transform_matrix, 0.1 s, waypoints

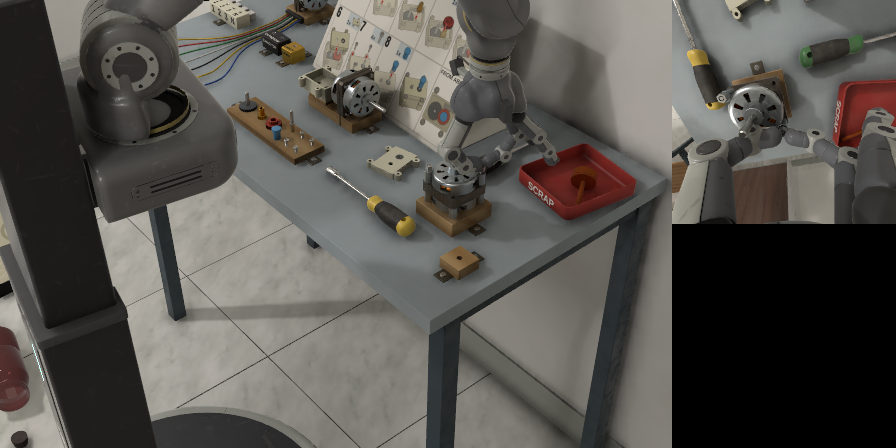R 576 -59 102, 0 0 -100, 100 -10 0, 3, tips 0 -15 158, 30 112 167, 0 11 160, -30 110 168. Camera -217 -1133 1046, 34 70 -62, 88 -47 -4
matrix: 0.098 0.995 0.001 0.576 0.995 -0.098 0.004 -0.059 0.004 0.001 -1.000 0.102; gripper: 0.003; thumb: 0.000 -0.015 0.158; index: 0.030 0.112 0.167; middle: 0.000 0.011 0.160; ring: -0.030 0.110 0.168

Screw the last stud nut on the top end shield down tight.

matrix: 0.050 0.999 0.004 0.576 0.999 -0.050 -0.004 -0.058 -0.004 0.004 -1.000 0.100; gripper: 0.000; thumb: 0.000 -0.014 0.158; index: 0.030 0.112 0.168; middle: 0.000 0.010 0.159
